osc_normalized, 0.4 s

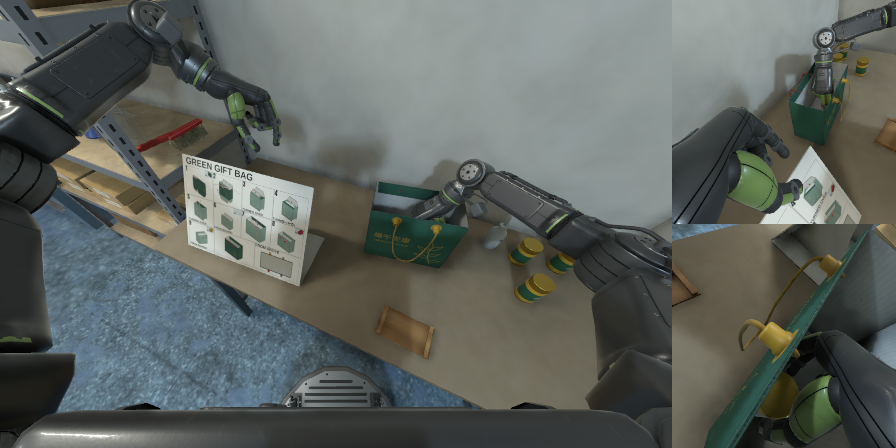R 499 -262 870, -17 -16 -97, 10 98 -18, 58, tips 16 9 125, 24 82 126, 6 82 125, -10 41 57, -22 40 52. L 535 147 1162, -37 -22 -90, -53 85 1, 15, tips 15 -26 125, 15 -68 126, 6 -44 74, -10 -40 66, -21 -39 59. Base. Head 0 50. Camera 102 -1 1412, 64 0 -77, 0 -100 0

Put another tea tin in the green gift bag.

[0.000, 0.000, 0.000, 0.000, 0.000, 0.000, -0.22, -0.001, 0.015, 0.001, -0.007, -0.002, 0.000, 0.000, 0.000, 0.000, 0.001, 0.003, 0.022, -0.003, 0.005, 0.028, 0.000, 0.000, 0.000, 0.000, 0.000, 0.000, 0.68, 0.000, 0.000, 0.000, 0.000, 0.000, 0.000, 0.000, 0.000, 0.000, 0.000, 0.000, 0.000, 0.000, 0.000, 0.000, 0.000, 0.000, 0.000, 0.000, 0.000]
